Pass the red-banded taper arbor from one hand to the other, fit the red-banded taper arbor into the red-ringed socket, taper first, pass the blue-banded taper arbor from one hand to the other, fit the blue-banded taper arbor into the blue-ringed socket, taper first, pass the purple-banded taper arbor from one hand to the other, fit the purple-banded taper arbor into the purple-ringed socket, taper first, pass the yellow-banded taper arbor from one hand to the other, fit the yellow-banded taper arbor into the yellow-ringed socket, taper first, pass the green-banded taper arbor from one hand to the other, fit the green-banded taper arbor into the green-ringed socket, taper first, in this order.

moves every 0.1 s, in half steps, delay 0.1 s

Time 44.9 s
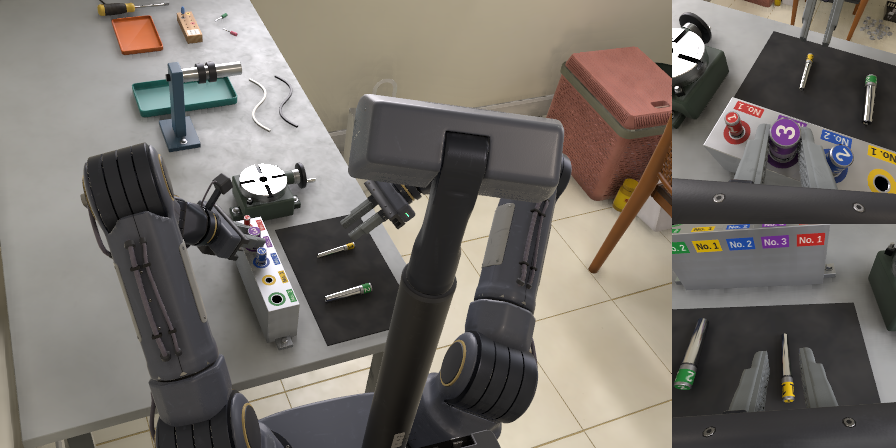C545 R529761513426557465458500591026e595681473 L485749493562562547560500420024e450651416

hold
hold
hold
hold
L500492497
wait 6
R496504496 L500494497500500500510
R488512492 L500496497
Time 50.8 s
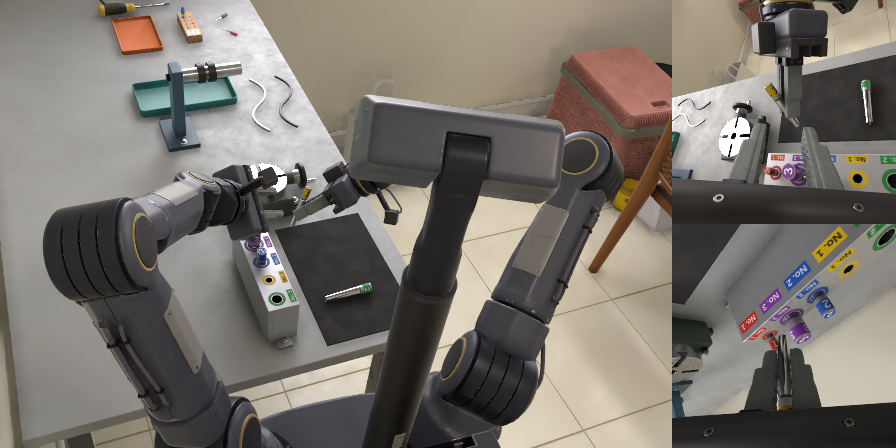C545 R503735496423564497479471406010e608666458 L493713480549558565534555424030e452636377

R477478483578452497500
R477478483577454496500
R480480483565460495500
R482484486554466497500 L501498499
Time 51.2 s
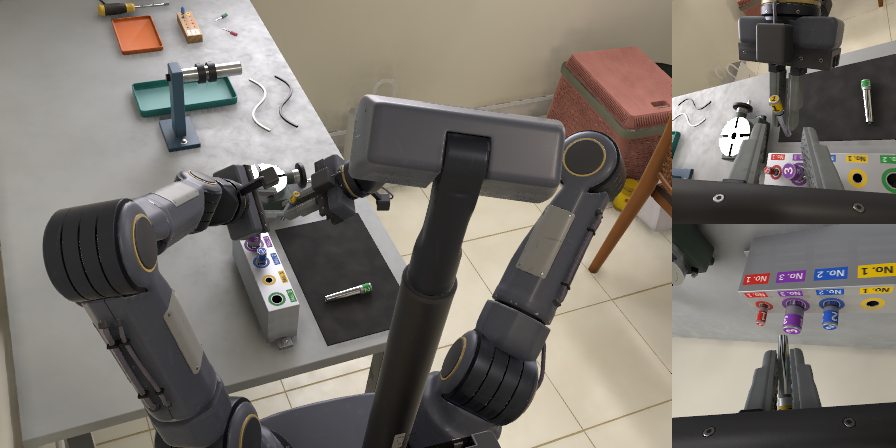C545 R497730493424564507515529405010e608664456 L493713480549558565534555424030e452636377

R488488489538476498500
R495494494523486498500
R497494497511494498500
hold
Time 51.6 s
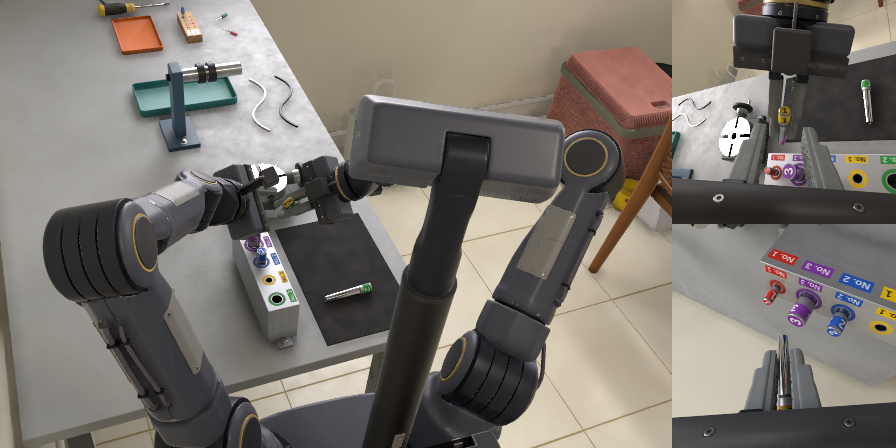C545 R495728491423563512533555423010e607663456 L494713480549558565534555424030e452636377

R500498497500500500500
hold
L501500499
L508504503
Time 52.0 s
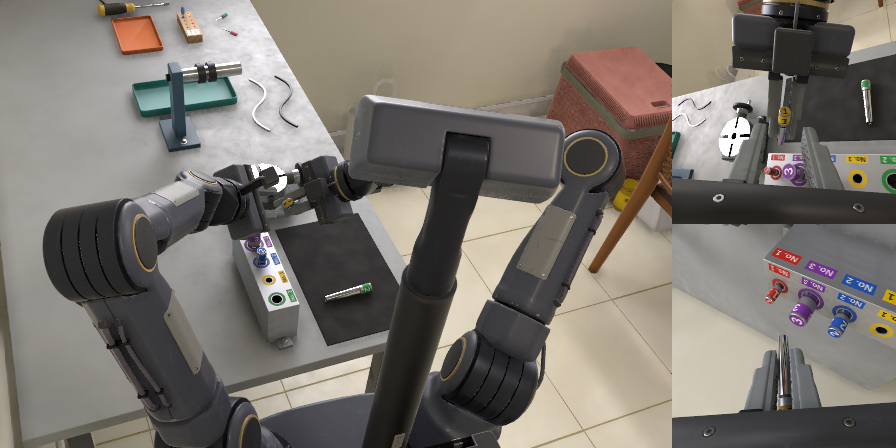C545 R495728491423563512534556424010e607663456 L494713480549558565534555424030e452636377

L516510512
L523516523501500501500
L527524530
L524522524
